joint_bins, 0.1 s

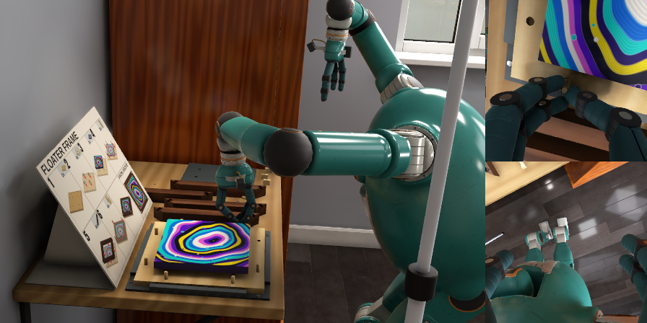R joints 146 83 -69 129 -42 101 5, 281 -177 283, 0 0 -100, -17 -99 0, 113, tips 0 -65 145, 12 64 147, -12 65 146. L joints 109 79 -82 115 -77 85 83, 439 239 44, -11 2 -99, 91 40 -9, 0, tips 0 7 145, 12 -10 147, -12 -4 145. Torso joints 401. Base. Camera 123 1587 736, 21 -91 -36, -97 -24 5

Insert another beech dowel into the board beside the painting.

128 128 128 128 128 128 128 227 128 128 128 128 128 128 128 128 128 128 128 128 128 128 128 128 0 128 129 128 128 127 128 128 126 128 128 128 128 128
